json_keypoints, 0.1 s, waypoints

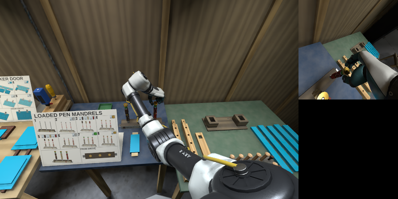R 537 -405 1008, 1 0 -100, -15 -99 -1, 28, tips 15 25 124, 23 69 126, 7 69 125, -10 40 66, -21 40 59. Base. Head -33 41. Camera 63 -50 1557, 63 -41 -66, -55 -84 0
{"arm": {"points": [535.7, -405.8, 1127.9, 540.1, -381.4, 1008.0, 533.1, -429.1, 1007.8], "thumb": [14.7, 25.3, 124.3], "index": [23.4, 68.6, 125.5], "middle": [6.6, 68.7, 124.8], "ring": [-9.5, 40.0, 66.0], "little": [-21.0, 39.5, 59.2]}, "base": [0.0, 0.0, 0.000], "head": [-0.579, 0.724]}

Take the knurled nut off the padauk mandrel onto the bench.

{"arm": {"points": [536.1, -405.9, 1127.7, 539.1, -386.6, 1007.8, 533.8, -423.9, 1007.6], "thumb": [14.7, 30.3, 124.3], "index": [23.4, 61.4, 125.6], "middle": [6.6, 64.7, 124.8], "ring": [-9.6, 40.0, 65.8], "little": [-20.8, 39.5, 59.2]}, "base": [-0.2, 0.1, 0.000], "head": [-0.577, 0.724]}
